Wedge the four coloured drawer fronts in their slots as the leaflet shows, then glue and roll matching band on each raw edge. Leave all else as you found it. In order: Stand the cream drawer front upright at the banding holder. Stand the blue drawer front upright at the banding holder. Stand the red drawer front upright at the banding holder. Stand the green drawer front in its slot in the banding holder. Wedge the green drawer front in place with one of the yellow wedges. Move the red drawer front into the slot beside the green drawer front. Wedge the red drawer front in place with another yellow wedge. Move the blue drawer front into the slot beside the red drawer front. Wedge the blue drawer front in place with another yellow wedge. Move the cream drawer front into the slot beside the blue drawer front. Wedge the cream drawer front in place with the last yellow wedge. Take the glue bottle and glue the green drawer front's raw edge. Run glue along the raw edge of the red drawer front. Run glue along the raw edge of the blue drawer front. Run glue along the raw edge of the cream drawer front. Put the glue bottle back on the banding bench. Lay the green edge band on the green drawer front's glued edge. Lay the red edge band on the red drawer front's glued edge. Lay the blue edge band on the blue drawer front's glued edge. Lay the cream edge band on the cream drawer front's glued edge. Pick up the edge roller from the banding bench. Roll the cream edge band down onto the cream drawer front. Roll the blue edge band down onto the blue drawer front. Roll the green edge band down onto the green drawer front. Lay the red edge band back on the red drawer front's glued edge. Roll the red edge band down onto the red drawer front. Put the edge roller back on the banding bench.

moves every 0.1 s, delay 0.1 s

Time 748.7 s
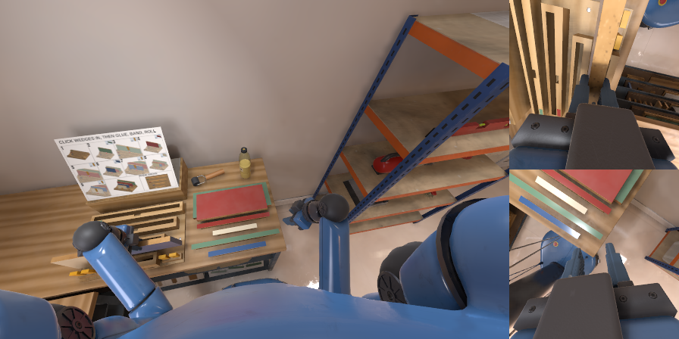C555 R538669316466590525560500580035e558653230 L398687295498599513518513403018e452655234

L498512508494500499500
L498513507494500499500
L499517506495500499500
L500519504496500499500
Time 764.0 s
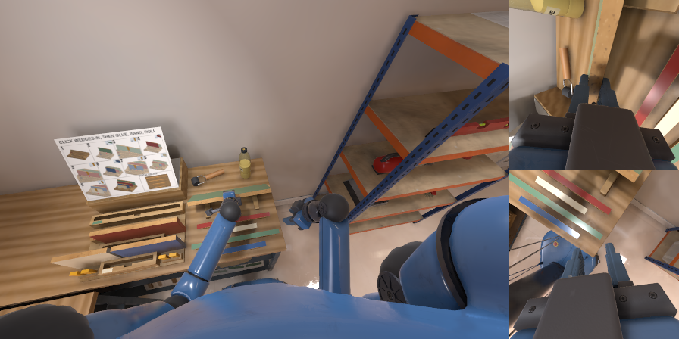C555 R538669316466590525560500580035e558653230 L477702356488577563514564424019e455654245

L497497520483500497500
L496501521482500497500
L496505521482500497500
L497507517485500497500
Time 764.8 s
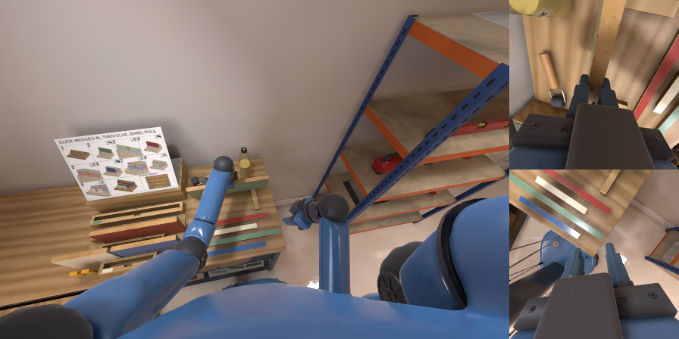C555 R538670317466590525560500580035e558653230 L475699370496597524518524405019e460644277

L499504499
L498494495
L497481490
L493465486499500500500
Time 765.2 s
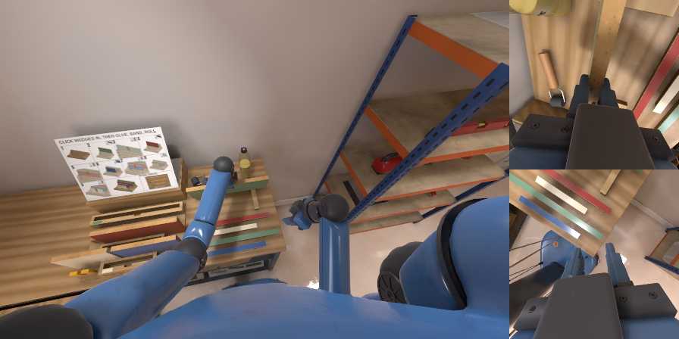C555 R538669316466590525560500580035e558652230 L475698367496597523517523404018e460645275

L486459481
L472470480500499500500
L457487481
L450495484
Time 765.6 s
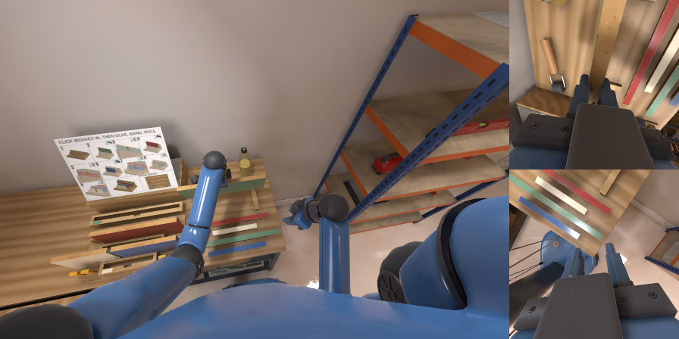C555 R538669316466590525560500580035e557653230 L468685361497598521517521404018e457647272

L449497485500499501500
L450498485499499501500
L450497485
L450497485
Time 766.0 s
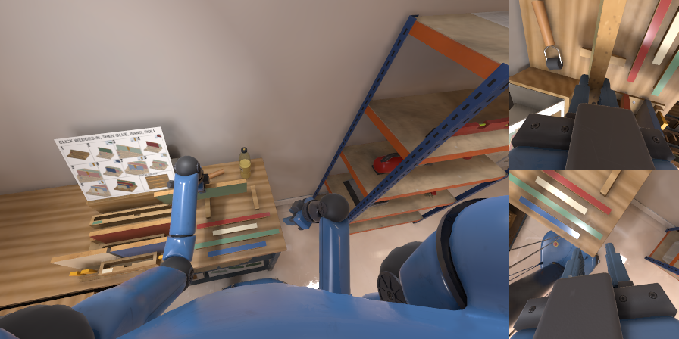C555 R538669316466591525560500580035e558652230 L443685353497598520518520404018e449650264

L450497485500499501500
L450497487
L449497489500500501500
L449498490
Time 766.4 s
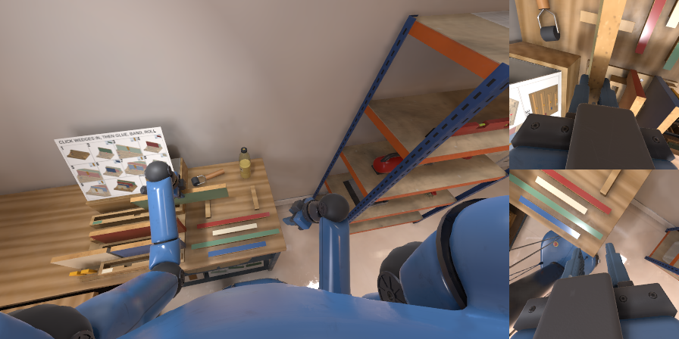C555 R538669316466590525560500580035e558653230 L424684348497598519518519404018e444651263

L449498490500499501500
L449498490
L449498491
L450498491500499502500
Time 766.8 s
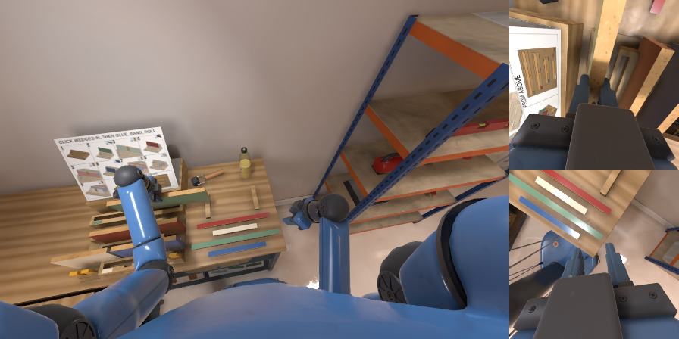C555 R538669316466590525560500580035e558652230 L401685343497598519517519403018e437649263

L450498491
L449498491
L450497491
L459497492
